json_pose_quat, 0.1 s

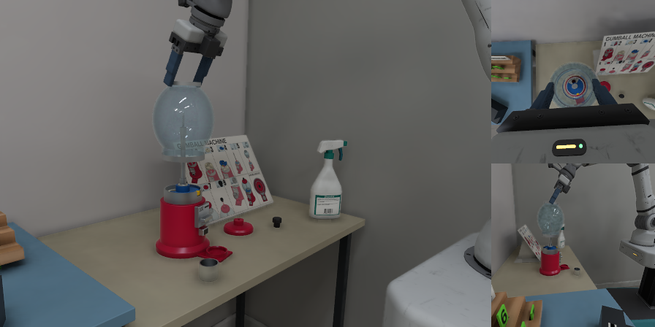R 700 118 386, 47 8 -88, 17 -99 0, 72. Camera -30 579 372, 73 -65 -19, -66 -75 3
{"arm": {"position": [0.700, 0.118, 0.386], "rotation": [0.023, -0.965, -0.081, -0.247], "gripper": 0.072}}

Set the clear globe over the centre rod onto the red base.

{"arm": {"position": [0.701, 0.118, 0.341], "rotation": [0.023, -0.966, -0.081, -0.246], "gripper": 0.063}}
